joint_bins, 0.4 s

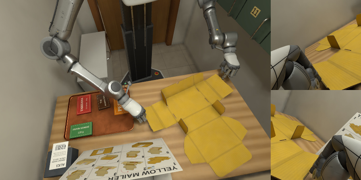R joints 18 49 -63 86 -45 -11 107, 563 -200 46, 25 26 -93, 86 38 34, 0, tips 22 47 87, 19 49 134, 7 47 80, -11 43 72. L joints -14 37 -18 105 26 -22 13, 492 358 48, 31 -19 -93, -93 17 -34, 0, tips 22 -48 87, 18 -53 135, 6 -47 81, -11 -43 71. Torso joints 866. Base. Camera 807 -281 751, -52 11 -85, 32 94 -7

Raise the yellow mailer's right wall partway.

139 134 114 146 146 118 132 0 128 128 128 127 129 128 128 128 128 128 128 128 128 125 132 144 134 113 135 0 128 128 128 129 132 128 128 128 128 128 128 128 128 128 128 128
